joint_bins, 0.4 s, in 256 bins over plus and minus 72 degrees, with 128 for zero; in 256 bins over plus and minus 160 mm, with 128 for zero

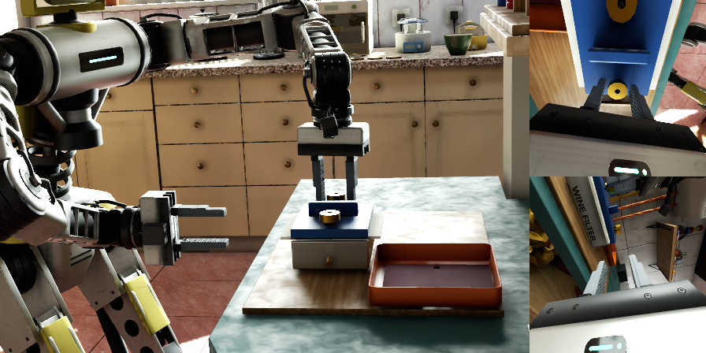R joints 57 39 -125 127 -57 -91 20, 373 -78 84, 95 30 0, 0 1 100, 40. L joints 96 24 -106 84 -83 77 155, 495 100 99, 0 0 -100, -99 -13 0, 42. Torso joints 388. Base. Camera 1087 -1208 469, -47 85 -22, 88 47 -6

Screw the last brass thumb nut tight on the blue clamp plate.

128 128 128 128 128 128 128 92 128 128 128 128 128 128 123 0 128 128 128 128
